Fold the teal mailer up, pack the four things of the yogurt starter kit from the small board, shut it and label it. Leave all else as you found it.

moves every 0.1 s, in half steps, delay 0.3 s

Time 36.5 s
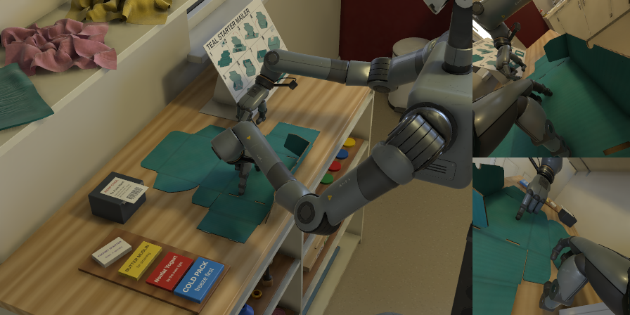C537 R498808701490599491428486432028t517516608i527577609m506544575r487540567e598756690 L493808641501600503467503406072t517514621i529395624m506456575r487460567e536766548

R487528500
R494522498
R494514498 Lt501487504
R490512497
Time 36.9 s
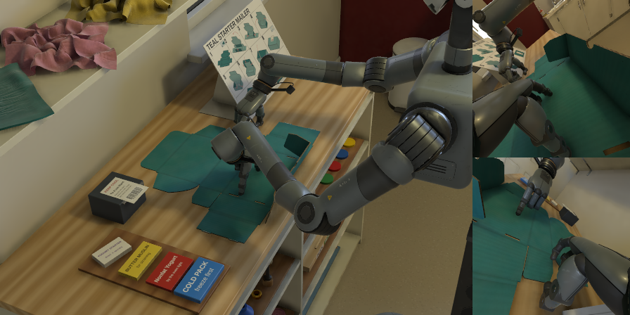C537 R496813700490599490428486432028t517516608i527577609m506544575r487540567e594754688 L493808641501600503467503406072t517514621i529395624m506456575r487460567e536766548

R489510494
R488508492
R489510490499500497500
R485510487
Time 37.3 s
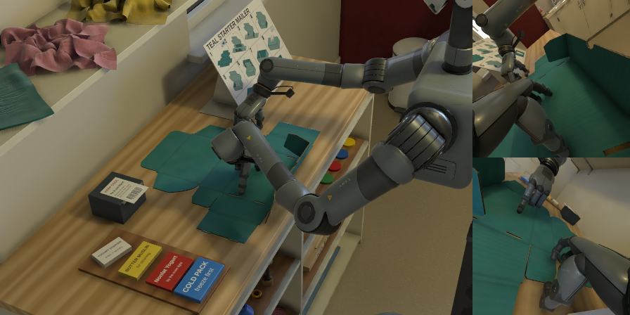C537 R496814699490599491428486432029t517515608i527577609m506544575r487540567e593755687 L493808641501600503467504406072t517514621i529396624m506456575r487460567e536766548

R484510484 Lt501486504
R484508484t502502500 L500542494
R486508485 L498542493
R486510485t503504499 Lt502485504
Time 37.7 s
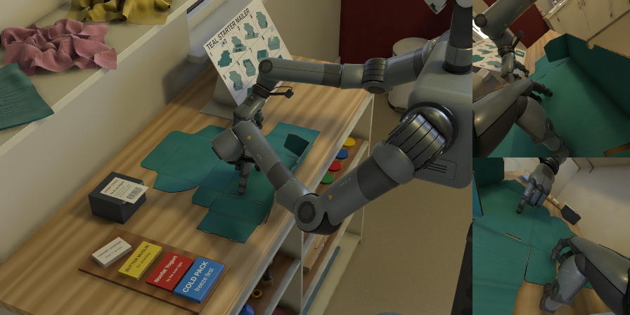C537 R495814698491599491428488432031t516513608i527577609m506544575r487540567e593754686 L494808641501600504467504406072t517515621i529397624m506456575r487460567e536766548

Rt503505498 Lt502484504
Rt504506498
hold
R486510485t504507498 Lt501485504
R487504487494498504500t505507497
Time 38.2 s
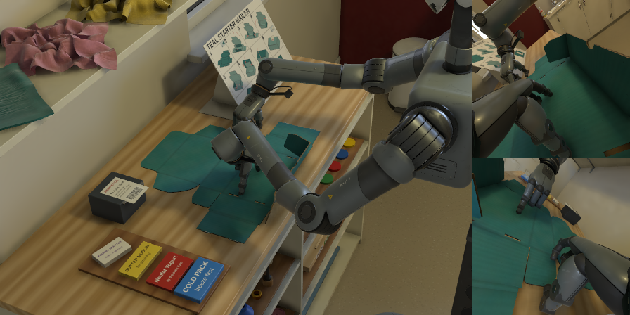C537 R495814698491599492428488432031t515513609i527577609m506544575r487540567e593754686 L493808641501600504467504406072t517515621i529396624m506456575r487460567e536766548

R487496489489498509500t505508497 Lt501486504
R487484487483500513500
R490474486479500519500t505507496 L500542494
R490468484479500520500
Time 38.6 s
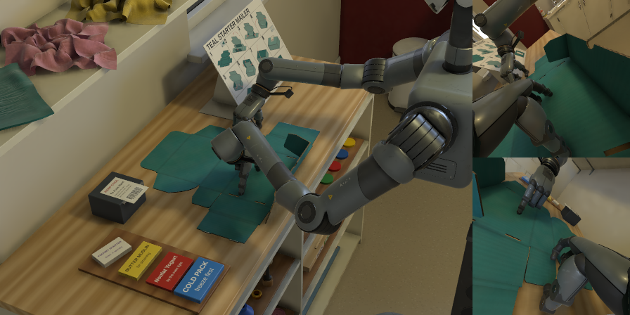C537 R495813698488599489429484431030t516514609i527577609m506544575r487540567e593755687 L493808641501600504467504406072t517515621i529397624m506456575r487460567e536766548

R487468481479500520500 L501542496
R485470474479500519500
R484476472480500517500t504501499
R482482471481500513500
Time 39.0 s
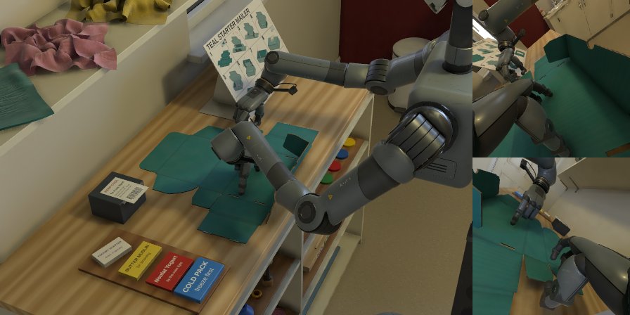C537 R494805697474593476433464434025t518519606i527577609m506544575r487540567e597757688 L493808641501600504468504405071t517514621i529398624m506456575r487460567e536766548

R483490474484500512500t503497501
R483494474489500509500t502496502 L500542494
R482498471t501495502 Lt500486504
R478504464495500503500t501495502
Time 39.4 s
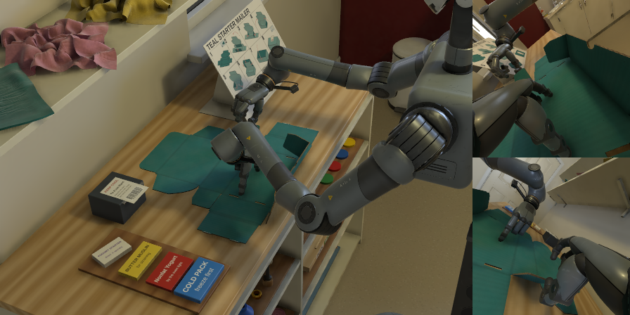C537 R492797692464586465438450439023t519521605i527577609m506544575r487540567e598759687 L493808641501600504468504405071t517514621i529398624m506456575r487460567e536766548

R474512456t501494502
R474520456
R476526459496502501500t500492502
R474514462494502504500
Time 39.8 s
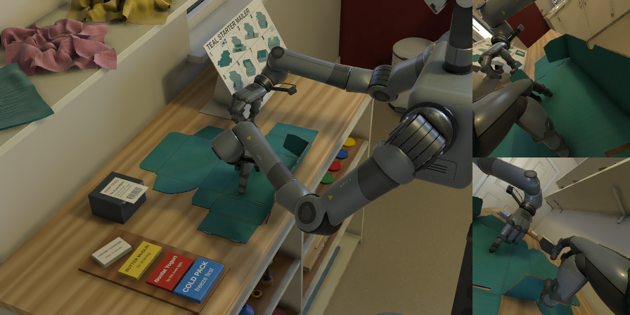C537 R488795683462585463440447440027t519517607i527577609m506544575r487540567e598761684 L493808641501600504468504405070t517513622i529397624m506456575r487460567e536766548

R477516465t499498500
R477522467497500503500t498500500
R476526471495500503500
R479528474t499502499
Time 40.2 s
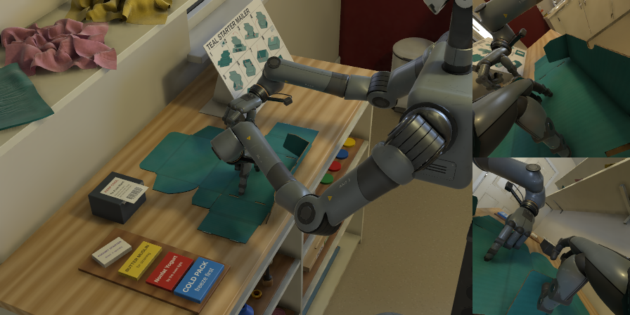C537 R484798674460583461440444442032t519512609i527577609m506544575r487540567e596763680 L493808641501600504468504405070t517513622i529397624m506456575r487460567e536766548

R483528482t499502499
R487528487
R490524493500500500500t500501500
R495504503
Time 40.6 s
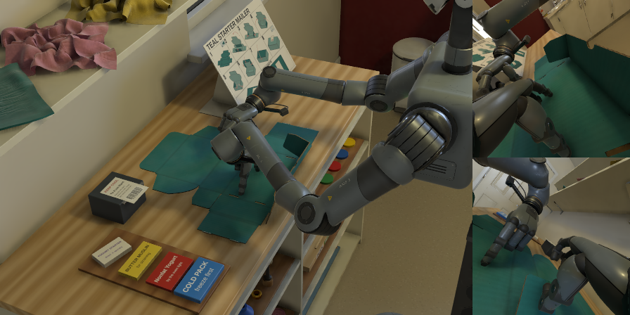C537 R481803668459582459441442443030t517514608i527577609m506544575r487540567e594764676 L493808641501600504468504405070t517513622i529397624m506456575r487460567e536766548

R500482515503500497500t500501500 Lt500487503
R506468527504500493500
R509464532506500494500
R509460537507500490500
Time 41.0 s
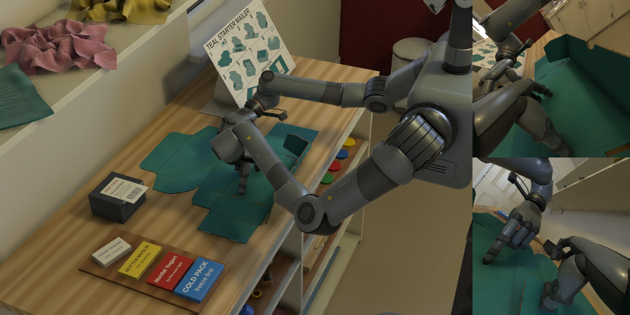C537 R481801669460583461441444442028t517516608i527577609m506544575r487540567e594764676 L493808641501600504468504405071t517514622i529397624m506456575r487460567e536766548

R511458544511500487500
R519468559511500487500
R531484575510500489500
R542492585511500487500
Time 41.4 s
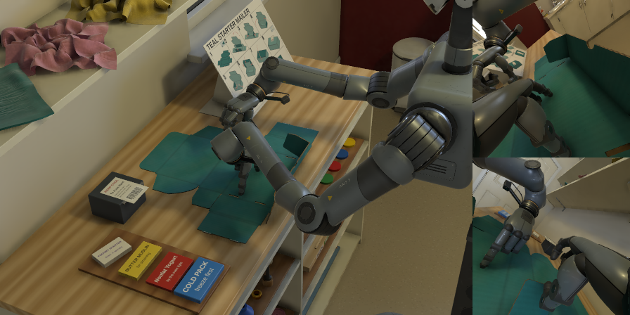C537 R484792676465587466437452439028t517516608i527577609m506544575r487540567e596762682 L493808641501600504468504405071t517514621i529397624m506456575r487460567e536766548

R554498587513500485500e532482544 Lt500486504
R574512572513500485500
R591526557513498485500 Lt500487503
R600534543511498485500
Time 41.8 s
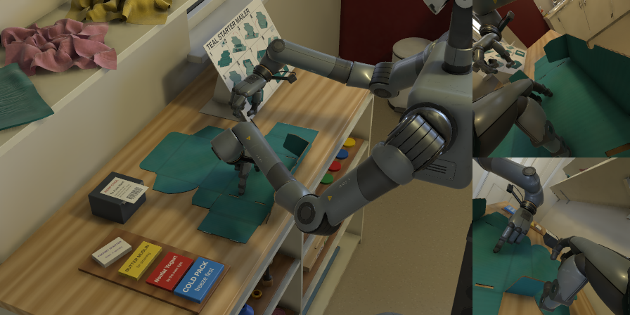C537 R495789693474593475433464435028t517516608i527577609m506544575r487540567e602758690 L493808641501600504468504405071t517514621i529397624m506456575r487460567e536766548

R603540533511500487500 Lt499487503
R600546528511500487500
R590550527508500488500
R561564520505500491500
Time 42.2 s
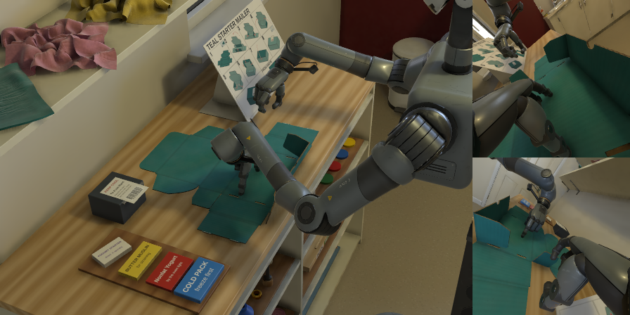C537 R518794703483597484430477432028t517516608i527577609m506544575r487540567e620762695 L493808641501600504468504405071t517514621i529397624m506456575r487460567e536766548

R532572512504498493500
R508550507 Lt500488503
R498520506
hold
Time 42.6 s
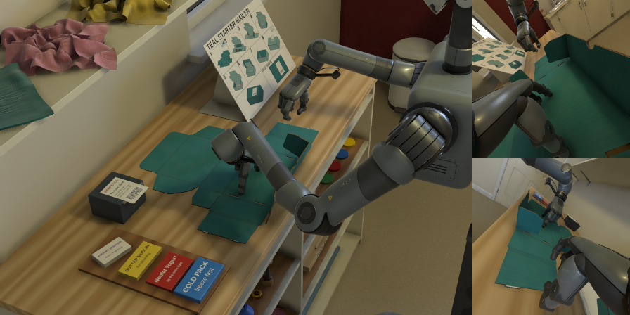C537 R534808707490599490429485431028t517516608i527577609m506544575r487540567e632765695 L493808641501600504468504405071t517514621i529397624m506456575r487460567e536766548

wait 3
R490508505
R487508506 Lt500489503
R490508505
hold
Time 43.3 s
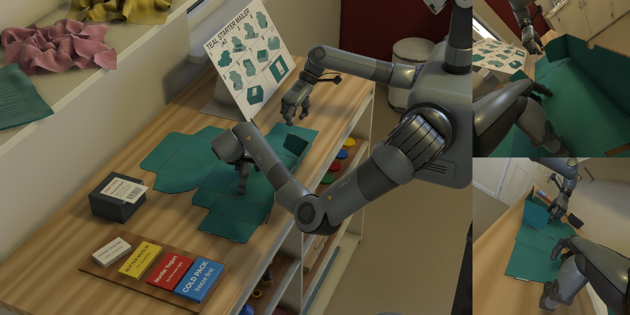C537 R534809707490599490429486431028t517516608i527577609m506544575r487540567e632765694 L493808641501600504468504405071t517514621i529397624m506456575r487460567e536766548

Lt499489503
hold
hold
Lt499490503
